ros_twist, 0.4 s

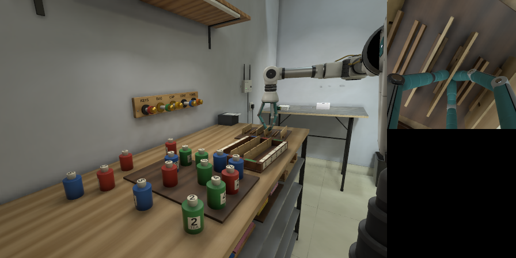R 477 -437 42, 0 0 -100, -99 -10 0, 4, tips 0 -11 200, 5 4 200, -7 4 200. Base. Camera 104 604 303, 65 -72 -23, -75 -66 -5

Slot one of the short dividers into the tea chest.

twist: {linear: {x: 0.000, y: 0.000, z: 0.009}, angular: {x: 0.00, y: 0.00, z: 0.01}}
gripper: {position: 0.015}
thumb: {thumb_x: 0.000, thumb_y: 0.048, thumb_z: -0.020}
index: {index_x: -0.060, index_y: -0.036, index_z: -0.030}
middle: {middle_x: 0.053, middle_y: -0.030, middle_z: -0.031}
cmd_vel: {linear: {x: 0.000, y: 0.000}, angular: {z: 0.000}}
